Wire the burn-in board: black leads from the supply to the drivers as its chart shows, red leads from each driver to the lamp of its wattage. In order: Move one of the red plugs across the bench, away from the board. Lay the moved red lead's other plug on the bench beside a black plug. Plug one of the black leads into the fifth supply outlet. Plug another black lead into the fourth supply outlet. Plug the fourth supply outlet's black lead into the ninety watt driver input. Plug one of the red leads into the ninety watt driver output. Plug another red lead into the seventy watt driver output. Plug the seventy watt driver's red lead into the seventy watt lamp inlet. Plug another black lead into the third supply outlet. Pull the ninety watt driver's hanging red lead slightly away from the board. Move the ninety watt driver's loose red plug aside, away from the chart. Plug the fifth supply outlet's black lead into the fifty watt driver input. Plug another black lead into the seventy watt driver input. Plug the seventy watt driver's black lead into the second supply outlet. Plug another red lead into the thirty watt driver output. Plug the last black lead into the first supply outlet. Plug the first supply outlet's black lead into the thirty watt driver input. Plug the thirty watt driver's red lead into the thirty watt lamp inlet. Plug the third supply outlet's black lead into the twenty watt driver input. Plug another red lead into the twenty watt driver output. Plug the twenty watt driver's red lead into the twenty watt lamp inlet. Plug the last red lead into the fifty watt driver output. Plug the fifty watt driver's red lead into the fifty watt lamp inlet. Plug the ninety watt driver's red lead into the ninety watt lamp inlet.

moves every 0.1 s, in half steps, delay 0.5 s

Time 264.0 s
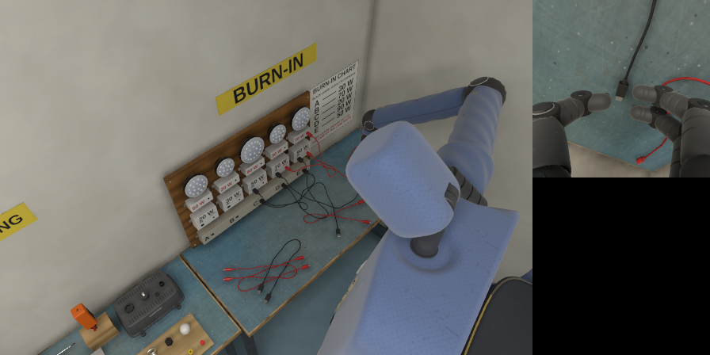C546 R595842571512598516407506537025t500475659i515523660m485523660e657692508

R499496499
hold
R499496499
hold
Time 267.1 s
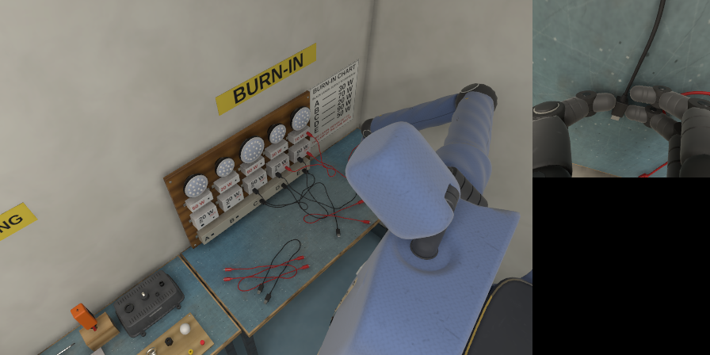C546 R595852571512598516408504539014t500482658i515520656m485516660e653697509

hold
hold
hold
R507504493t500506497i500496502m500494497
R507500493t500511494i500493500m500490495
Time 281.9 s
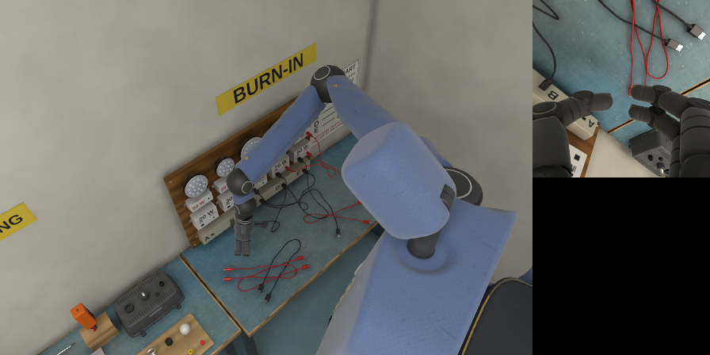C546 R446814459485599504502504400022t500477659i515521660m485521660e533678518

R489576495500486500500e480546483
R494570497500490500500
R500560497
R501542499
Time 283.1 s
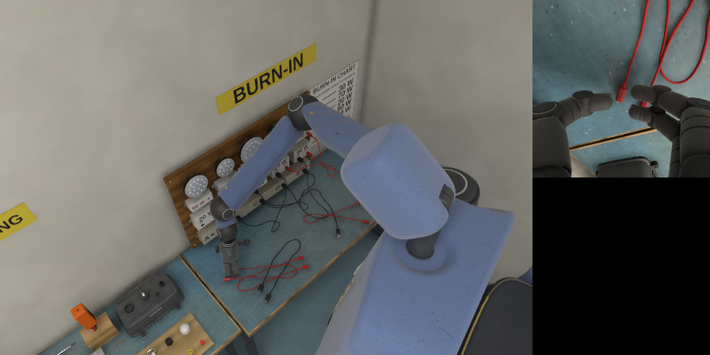C546 R435844455488599501523504403022t500477659i515521660m485521660e517696508

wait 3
R503516503
R504532507
R506534506
R501522501
R500512500
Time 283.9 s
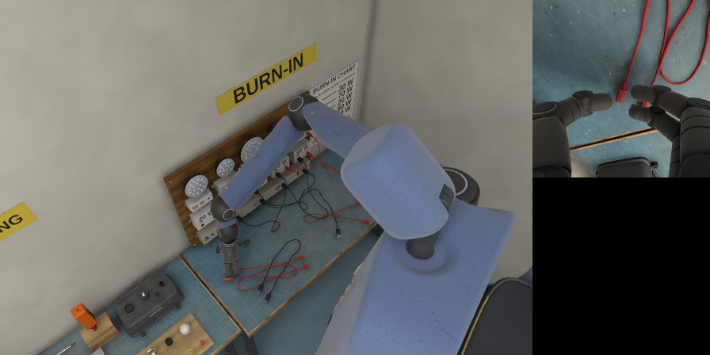C546 R435844455487599501523504403022t500477659i515521660m485521660e517696508

R501502501
R500500511
R500500523
R500498525e504494504
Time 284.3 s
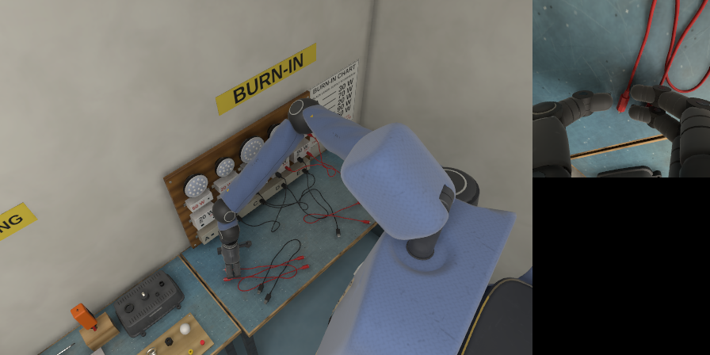C546 R436849457488599501523504403022t500477659i515521660m485521660e518700508

R500498520
R499496504
R498498490
R497502486
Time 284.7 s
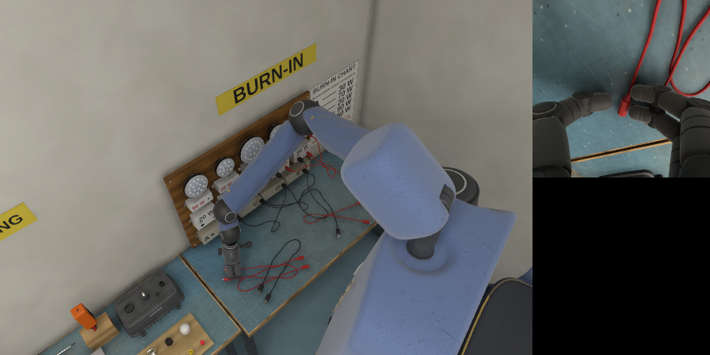C546 R436850459487599501523504403021t500477659i515521660m485521660e519700508

R498508490
R499510496
R500512497
Ri500501502
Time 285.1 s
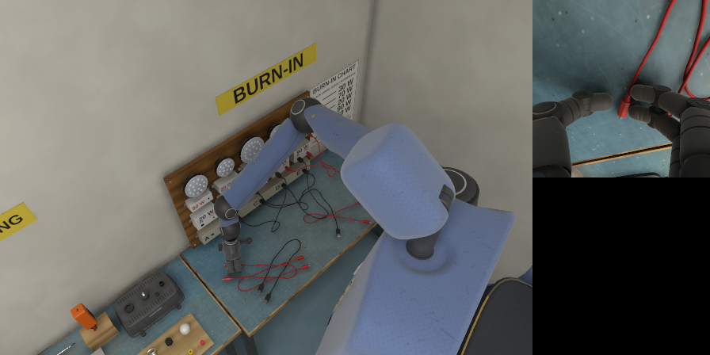C546 R436851462487599501523504403022t500477659i515521660m485521660e519699509

Ri500502503
hold
Ri500503504
Ri500503505
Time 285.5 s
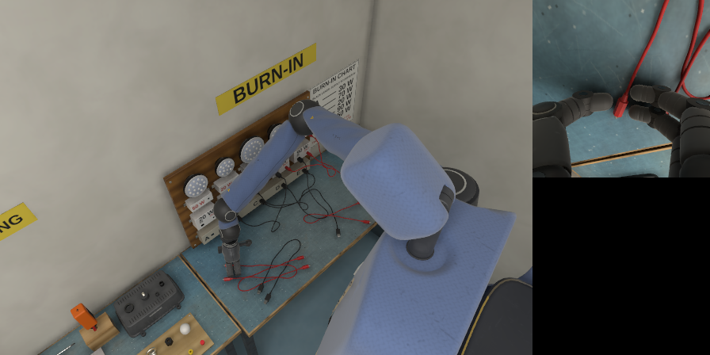C546 R435852460488599501523504403021t500477659i515520658m485521660e518701508

Rt500505500i500496503m500495500
R501508499i500493503
R500510500i500497502m500495500
Rt500503500i500497502m500495500
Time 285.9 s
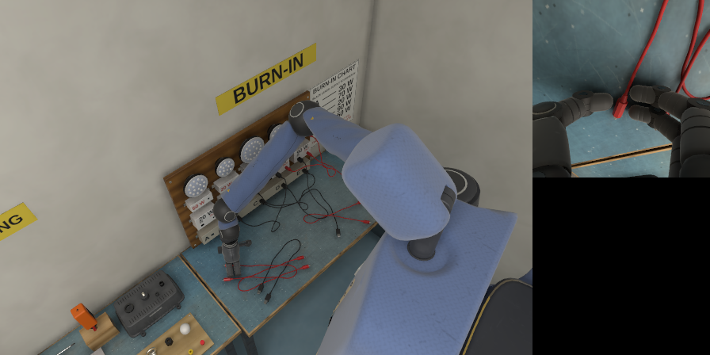C546 R435852460488599500523503403021t500477658i515520657m485521660e518701508

R501510501501500501500t500503500i500498502m500496500
Rt500503500
Rt500498501m500500499
hold
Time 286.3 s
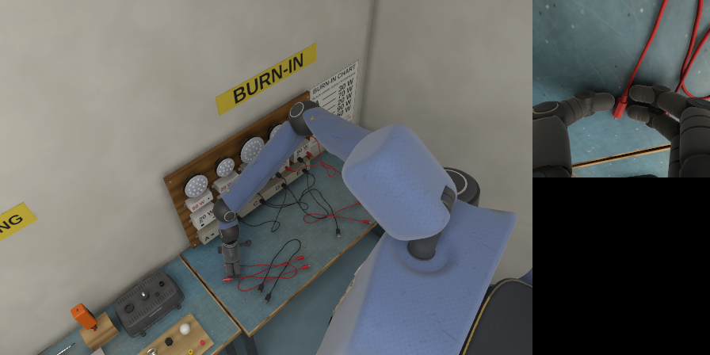C546 R435852460488599500523503403012t500482658i515516658m485517660e518701507

hold
Rt500498501i500498503
Rt500501500i500502502m500499500
Rt500502499i500501502m500498499
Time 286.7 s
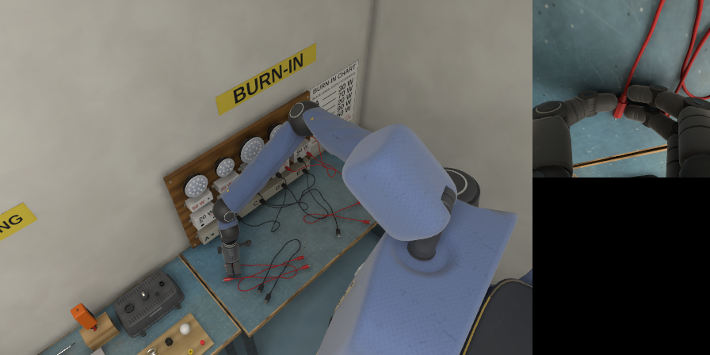C546 R435852460488599500523503403009t500484658i515516657m485515661e518701507

Rt500504498i500500501m500496498
hold
R501506501t500506497i500497501m500495498
R501502501t500509495i500494499m500492496
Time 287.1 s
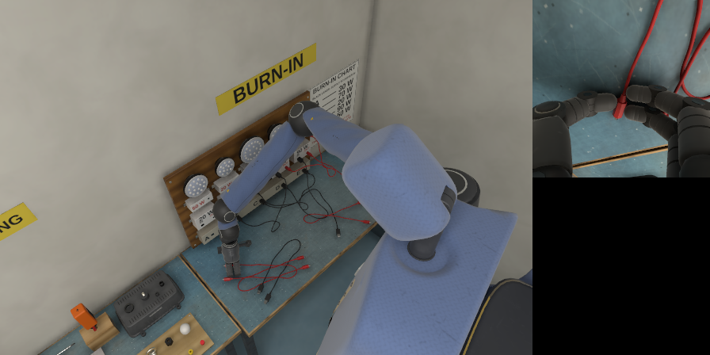C546 R435853460488599500523503403010t500483658i515515657m485515660e518701507

R503498500t500509495i500493499
R504494499t500509496m500491496
R506482497i500494499
R510460496t500508496
